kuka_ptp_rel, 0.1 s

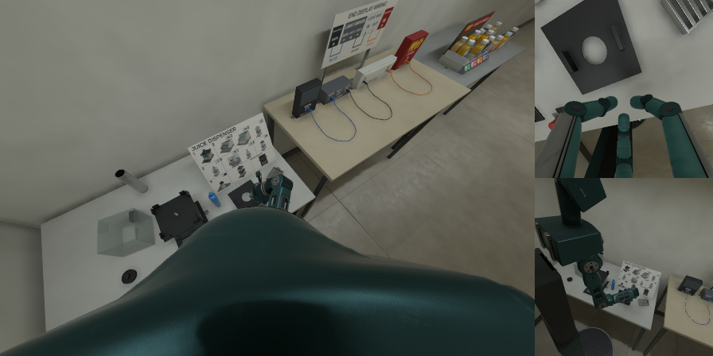R joints 20 4 88 44 -90 95, 409 -28 98, 0 7 -100, -41 -91 -6, 23, tips 0 -20 152, 17 10 153, -17 10 153. Torso joints 773. Base. Camera 93 -8 930, 47 -7 -88, -15 -99 0

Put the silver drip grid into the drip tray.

PTP_REL {A1 0.01, A2 -0.12, A3 0.21, A4 0.01, A5 -0.04, A6 0.02}
GRIP(22.4)
SET_base({forward 24.7, left -0.6, turn_left -3.00})
